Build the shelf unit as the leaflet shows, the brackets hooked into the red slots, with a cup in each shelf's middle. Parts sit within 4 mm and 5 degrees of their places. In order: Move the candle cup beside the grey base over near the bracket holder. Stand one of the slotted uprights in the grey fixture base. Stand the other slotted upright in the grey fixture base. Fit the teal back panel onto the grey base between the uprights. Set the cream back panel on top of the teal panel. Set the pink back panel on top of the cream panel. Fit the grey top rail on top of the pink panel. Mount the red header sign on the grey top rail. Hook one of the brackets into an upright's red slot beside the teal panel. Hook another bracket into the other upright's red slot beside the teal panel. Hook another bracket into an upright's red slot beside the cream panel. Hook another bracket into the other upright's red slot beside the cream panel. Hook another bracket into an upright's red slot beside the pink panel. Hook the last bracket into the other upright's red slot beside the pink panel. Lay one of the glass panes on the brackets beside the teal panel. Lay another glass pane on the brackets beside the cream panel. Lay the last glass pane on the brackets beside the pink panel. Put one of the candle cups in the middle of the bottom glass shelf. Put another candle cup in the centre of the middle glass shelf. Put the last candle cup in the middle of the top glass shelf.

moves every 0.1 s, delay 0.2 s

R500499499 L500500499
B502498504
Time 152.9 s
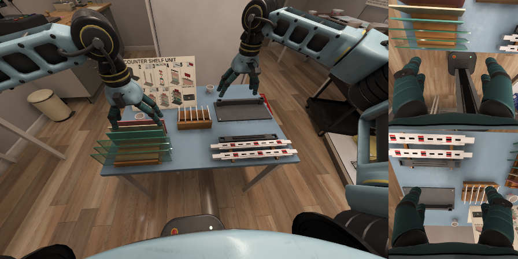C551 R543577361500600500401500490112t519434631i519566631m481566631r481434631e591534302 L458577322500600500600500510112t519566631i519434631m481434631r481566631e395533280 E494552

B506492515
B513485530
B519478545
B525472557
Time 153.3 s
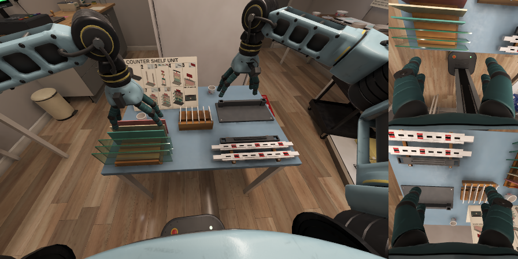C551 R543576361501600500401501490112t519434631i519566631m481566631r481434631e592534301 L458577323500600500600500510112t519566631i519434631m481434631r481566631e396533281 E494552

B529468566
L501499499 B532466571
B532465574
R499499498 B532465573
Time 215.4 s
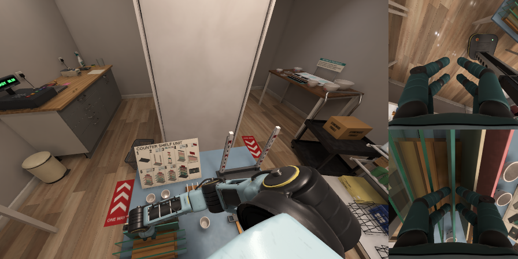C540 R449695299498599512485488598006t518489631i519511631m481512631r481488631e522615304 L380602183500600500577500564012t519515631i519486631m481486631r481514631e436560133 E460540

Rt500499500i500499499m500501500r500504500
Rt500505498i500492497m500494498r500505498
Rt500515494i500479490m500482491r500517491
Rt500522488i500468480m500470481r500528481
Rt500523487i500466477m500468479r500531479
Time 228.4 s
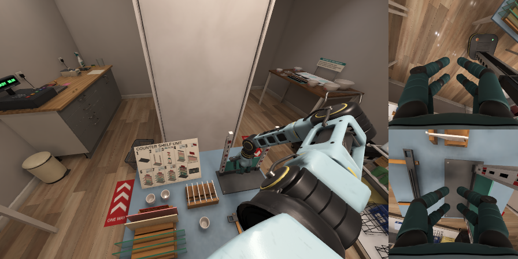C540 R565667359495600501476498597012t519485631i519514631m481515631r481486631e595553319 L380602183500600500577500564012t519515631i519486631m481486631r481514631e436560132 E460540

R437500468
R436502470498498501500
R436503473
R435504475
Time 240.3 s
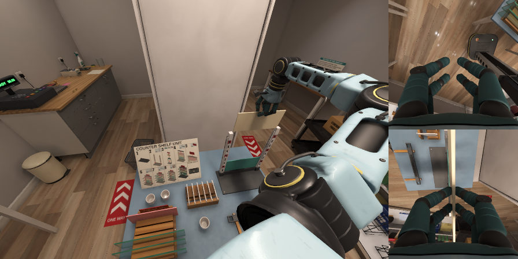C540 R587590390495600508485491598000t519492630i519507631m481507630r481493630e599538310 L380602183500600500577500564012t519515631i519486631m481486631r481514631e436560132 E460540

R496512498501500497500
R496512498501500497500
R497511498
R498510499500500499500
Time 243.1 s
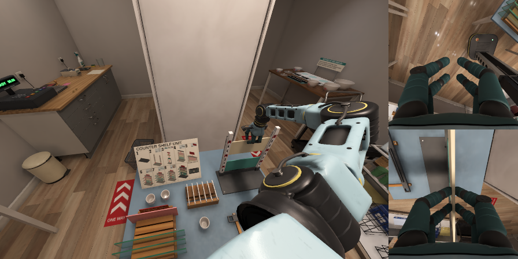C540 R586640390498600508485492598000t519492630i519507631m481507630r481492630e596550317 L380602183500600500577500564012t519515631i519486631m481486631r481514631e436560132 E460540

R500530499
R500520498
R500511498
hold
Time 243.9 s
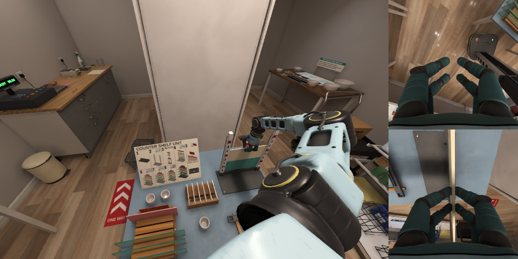C540 R586655390498600509485491598000t519492630i519507631m481507630r481492630e593559321 L380602183500600500577500564012t519515631i519486631m481486631r481514631e436560132 E460540

Rt500510495i500483491m500484491r500517491
Rt500501500i500501500m500501500r500501500
Rt500498500i500502500m500502500r500498500
Rt500496500i500504500m500504500r500496500
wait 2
Ri500503500r500498500
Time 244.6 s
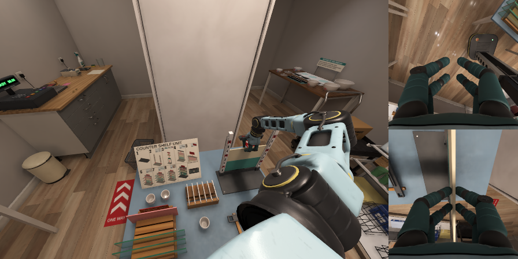C540 R586655390498600509485491598004t519490630i519510631m481510630r481490631e593559321 L380602183500600500577500564012t519515631i519486631m481486631r481514631e436560132 E460540

Rt500499501m500502501
R500495499t500498501r500498501
R500488499
R500478497i500501500
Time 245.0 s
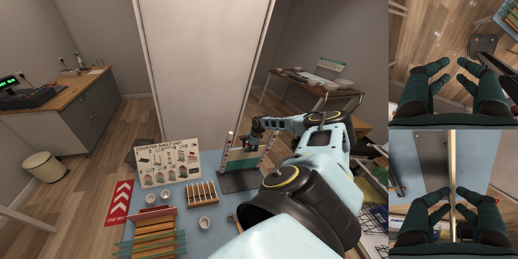C540 R586655390498600509485491598010t519487631i519513631m481513631r481488630e593559321 L380602183500600500577500564012t519515631i519486631m481486631r481514631e436560132 E460540

R500469493m500501500r500499500
R497468480499500500500
R494474460498501500500
R485484445496501499500
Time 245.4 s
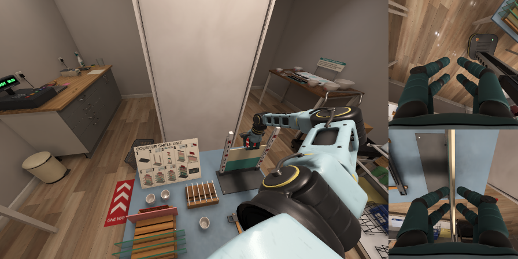C540 R586648389498600509485491598012t519486631i519514631m481514631r481486631e595555319 L380602183500600500577500564012t519515631i519486631m481486631r481514631e436560132 E460540

R473494439495502500500
R461501443495502500500
R452507449495502500500
R445511457495501500500
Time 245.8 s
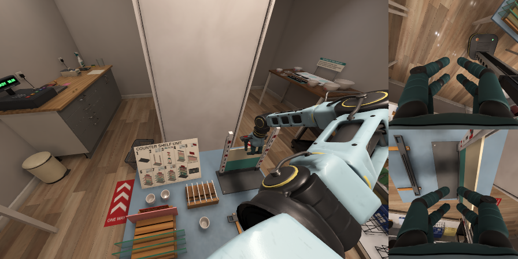C540 R580643373499600506486494599012t519486631i519514631m481514631r481486631e598542313 L380602183500600500577500564012t519515631i519486631m481486631r481514631e435560132 E460540

R441514462495501500500
R438516466
R438517469497501501500
R437518471
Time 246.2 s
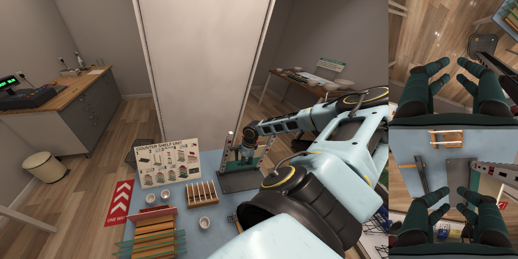C540 R563647359500600501488499599012t519486631i519514631m481514631r481486631e598540313 L380602183500600500577500564012t519515631i519486631m481486631r481514631e436560132 E460540

R437519473
R436519475
R436519477
R435519478
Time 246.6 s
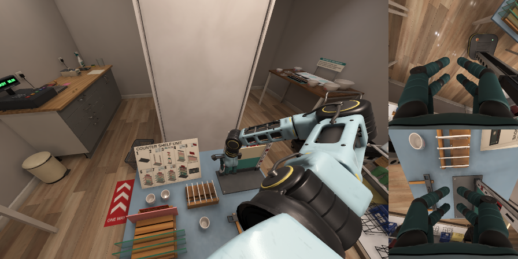C540 R542653349500600499488501599012t519486631i519514631m481514631r481486631e595550319 L380602183500600500577500564012t519515631i519486631m481486631r481514631e436560132 E460540

R436520478
R435520479
R435521479501500500500e458558510
R436521479502499500500
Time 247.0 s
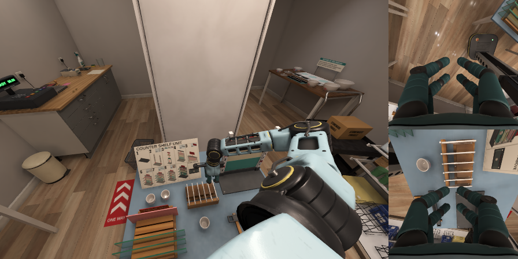C540 R520659342500600499488501599012t519486631i519514631m481514631r481486631e589569324 L380602183500600500577500564012t519515631i519486631m481486631r481514631e436560132 E460540

R436521479503499501500
R436521479503499501500
R436521479503499501500
R436521479503499501500
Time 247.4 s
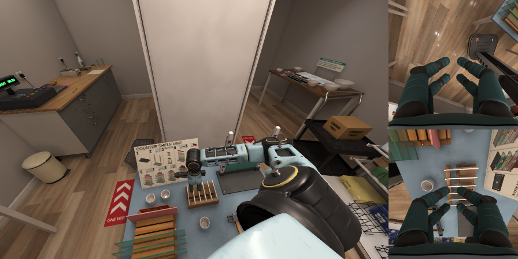C540 R499667336500600500488500599012t519486631i519514631m481514631r481486631e574588327 L380602183500600500577500564012t519515631i519486631m481486631r481514631e436560132 E460540

R436522478503499501500
R437522477504499501500e439525489
R438522476504499501500e438520485
R439522474505498502500e439516482
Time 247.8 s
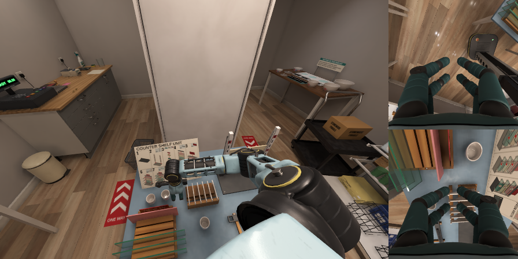C540 R477674329500600503487497599012t519486631i519514631m481514631r481486631e555601325 L380602183500600500577500564012t519515631i519486631m481486631r481514631e436560132 E460540

R440522472505498502500e439513476
R446521472505498502500e444509474
R455517474e452505475
R470513480502499501500
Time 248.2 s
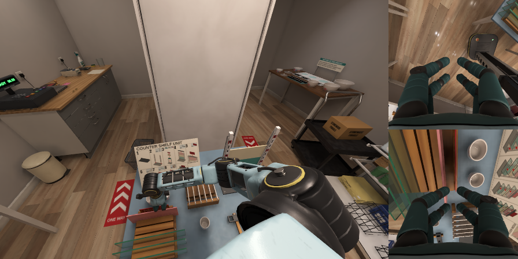C540 R457681321499600508485492599012t519486631i519514631m481514631r481486631e534607320 L380602183500600500577500564012t519515631i519486631m481486631r481514631e436560132 E460540

R484507489
hold
hold
R502500500
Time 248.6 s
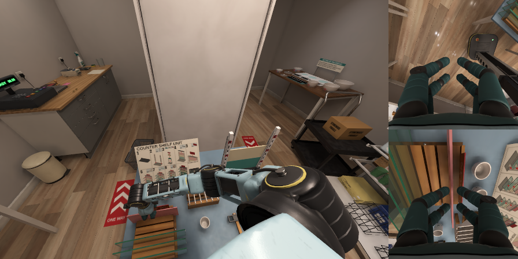C540 R447685315499599511484489598012t519486631i519514631m481514631r481486631e521609313 L381602183500600500577500564012t519515631i519486631m481486631r481514631e437560133 E460540

hold
hold
R502505500
R503511500501500501500
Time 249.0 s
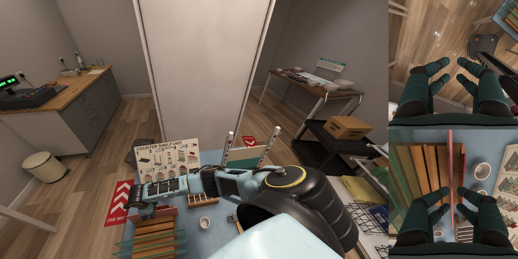C540 R446685315498599511484489598012t519486631i519514631m481514631r481486631e521609313 L381602183500600500577500564012t519515631i519486631m481486631r481514631e436560132 E460540

R503519500
R503523500
R502522500
R502518500
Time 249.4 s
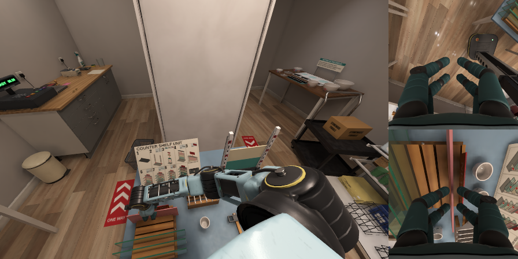C540 R447690315498599511484488598012t519486631i519514631m481514631r481486631e521610312 L381602183500600500577500564012t519515631i519486631m481486631r481514631e437560132 E460540

R501511500
hold
hold
Rt500505500i500495500m500495500r500505500
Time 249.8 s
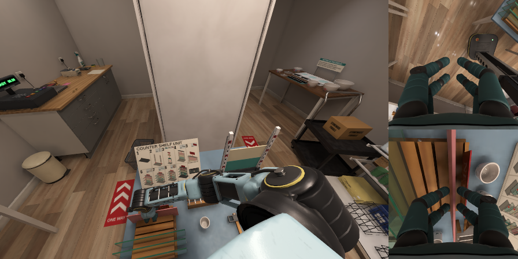C540 R447695315498599512484488598012t519486631i519514631m481514631r481486631e519611309 L381602183500600500577500564012t519515631i519486631m481486631r481514631e437560133 E460540

hold
Rt500505500i500495500m500495500
Rt500505500i500495500m500495500r500505500
Rt500501500i500495500m500495500r500505500
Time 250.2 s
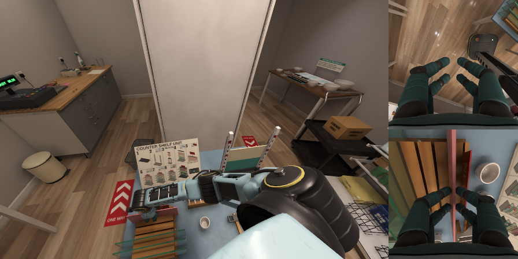C540 R447696315498599512484488598004t519490631i519511631m481511631r481489631e519611309 L381602183500600500577500564012t519515631i519486631m481486631r481514631e437560132 E460540

Rt500501499i500498499m500498499r500501499
Rt500509495i500486493m500486493r500513493
Rt500518490i500475484m500475484r500525485
R501499500t500523487i500468478m500468478r500532478
R501493500r500531479
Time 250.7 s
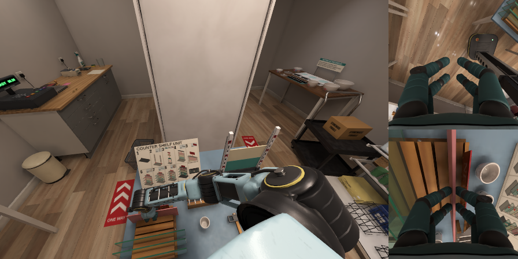C540 R447696315498599512484488598001t519491631i519509631m481509631r481491631e519611309 L381602183500600500577500564012t519515631i519486631m481486631r481514631e437560133 E460540

R501485500t500521488
R501472500r500530480
R502460500
R501448500e511491520
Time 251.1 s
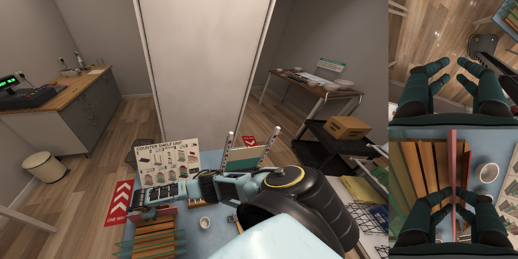C540 R447694315498599511484488598000t519493630i519507631m481507631r481493630e519610309 L381602183500600500577500564012t519515631i519486631m481486631r481514631e437560132 E460540

R503442501e510488521
R509440504499500500500e513487523
R517441509
R528444514497500500500
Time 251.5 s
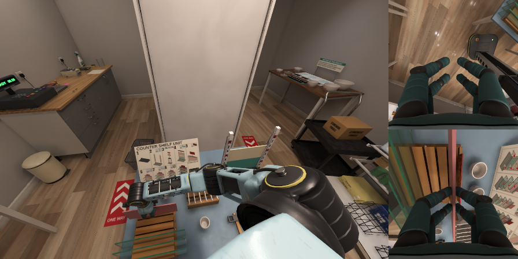C540 R447679315497599512484488598000t519493630i519507630m481507631r481493630e523608315 L381602183500600500577500564012t519515631i519486631m481486631r481514631e437560132 E460540

R537448519496500499500
R545452522496500499500
R549455524496500499500
R551457524
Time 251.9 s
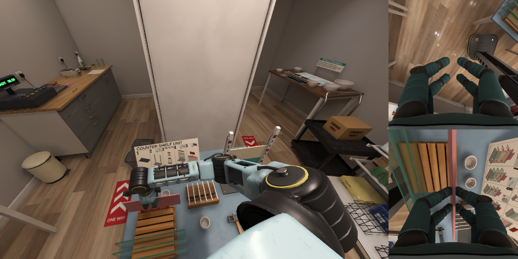C540 R454660319496600509484490598000t519493630i519507630m481507631r481493630e532604323 L381602183500600500577500564012t519515631i519486631m481486631r481514631e437560132 E460540

R552459524497499499500
R553460524497499499500e549473514
R553461524497500499500e550471511
R554461524e551467508
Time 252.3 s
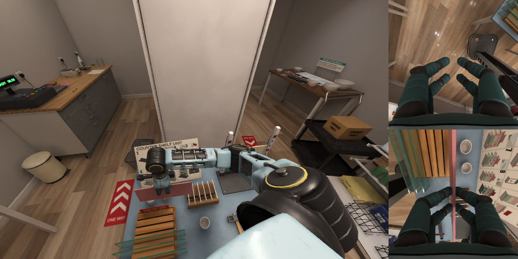C540 R469646327496600506484494599000t519493630i519507630m481507631r481493630e548598329 L380602183500600500577500564012t519515631i519486631m481486631r481514631e436560132 E460540

R555462524498500499500
R555463524498500499500
R555464524
R555464525498500499500
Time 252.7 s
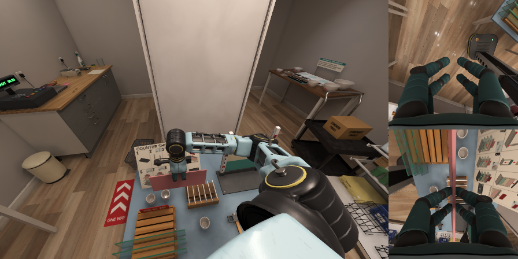C540 R487633334496600503484496599000t519493630i519507630m481507631r481493630e565588332 L380602183500600500577500564012t519515631i519486631m481486631r481514631e436560132 E460540

R555464525
R555464525
R556465525499500500500
R556465525499500500500
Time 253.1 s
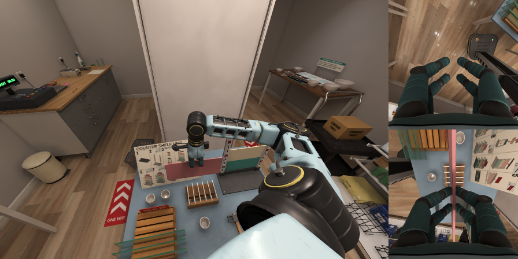C540 R504622343497600502484498599000t519493630i519507630m481507631r481493630e581573329 L380602183500600500577500564012t519515631i519486631m481486631r481514631e436560132 E460540

R556465525
R555466525e523445465
R555467526
R555468527
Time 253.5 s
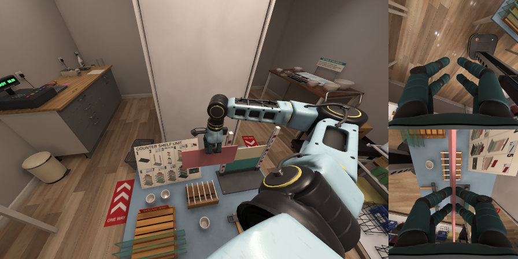C540 R522611351497600500484499599000t519493630i519507630m481507631r481493630e594551320 L380602183500600500577500564012t519515631i519486631m481486631r481514631e436560132 E460540

R556469527
R556470528501500499500
R556470528
R556472529502500499500
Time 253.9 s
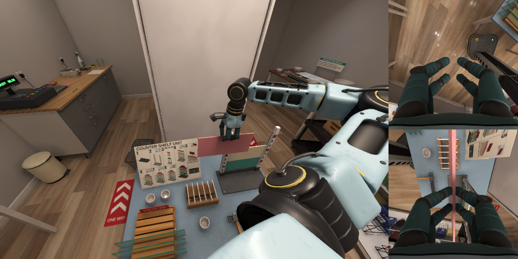C540 R540600360496600500484499599000t519493630i519507630m481507631r481493630e599538309 L380602183500600500577500564012t519515631i519486631m481486631r481514631e436560132 E460540

R556473530502500499500
R556476531503500499500
R556479533504500499500
R555484536504501499500
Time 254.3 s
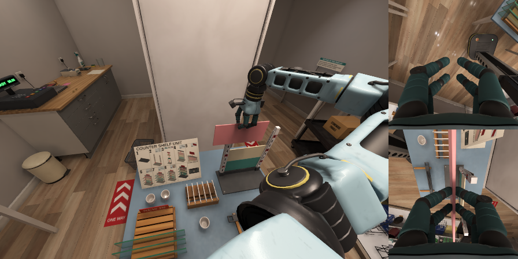C540 R559590369496600502484498599000t519493630i519507630m481507631r481493630e601534303 L380602183500600500577500564012t519515631i519486631m481486631r481514631e436560132 E460540

R552490538505501499500
R544497536505501498500
R533503531505500498500
R520504520
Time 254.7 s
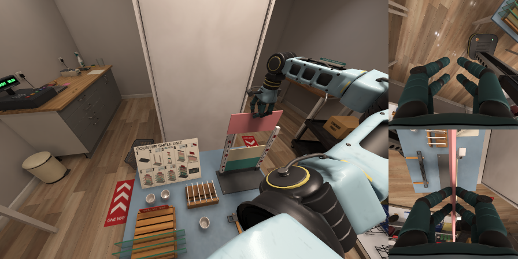C540 R577584381496600506484494599000t519493630i519507630m481507631r481493630e601535305 L380602183500600500577500564012t519515631i519486631m481486631r481514631e436560132 E460540

R509503510
hold
hold
Rt500520489m500469478
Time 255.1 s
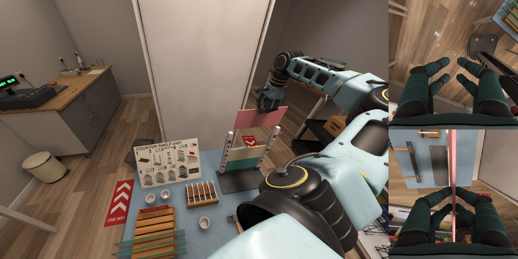C540 R586585389497599510484490598000t519493630i519507630m481507631r481493630e599538308 L380602183500600500577500564012t519515631i519486631m481486631r481514631e435560132 E460540

hold
hold
hold
R499500500
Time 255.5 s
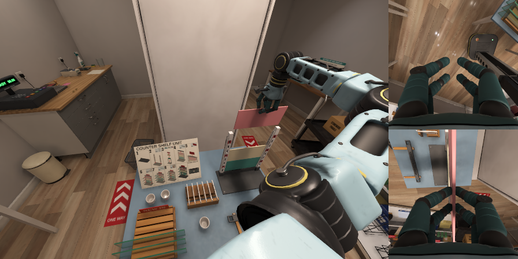C540 R586585389498599510484490598000t519493630i519507630m481507630r481493630e600538309 L380602183500600500577500564012t519515631i519486631m481486631r481514631e436560132 E460540

hold
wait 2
R501504500499500502500
R502509501498500503500
R502512501498500503500
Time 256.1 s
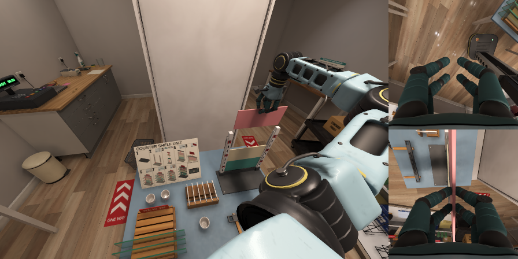C540 R586585390498599510484490598000t519493630i519507630m481507630r481493630e599538309 L380602183500600500577500564012t519515631i519486631m481486631r481514631e436560132 E460540

R502512501
R502511500
R502509499
R502509498
